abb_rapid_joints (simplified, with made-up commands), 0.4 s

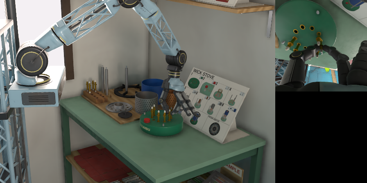R joints -7 52 17 95 -30 49 80, 704 173 909, -11 -20 -97, 78 -63 4, 7, tips 0 -16 176, 30 123 158, 0 14 178, -30 123 159. Torso joints 610. Base. Camera 386 -1726 1717, 7 94 -34, 100 -8 1
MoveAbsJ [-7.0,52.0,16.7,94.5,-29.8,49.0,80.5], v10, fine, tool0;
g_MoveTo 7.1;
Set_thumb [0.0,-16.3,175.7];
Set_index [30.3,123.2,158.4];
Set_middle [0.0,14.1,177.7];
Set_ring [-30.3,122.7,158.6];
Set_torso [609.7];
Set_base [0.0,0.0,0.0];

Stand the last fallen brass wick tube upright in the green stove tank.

MoveAbsJ [-7.0,51.8,16.7,94.8,-29.7,49.0,80.4], v10, fine, tool0;
g_MoveTo 0.0;
Set_thumb [0.0,-15.4,175.6];
Set_index [30.3,119.7,160.3];
Set_middle [0.0,11.4,177.6];
Set_ring [-30.3,118.7,161.7];
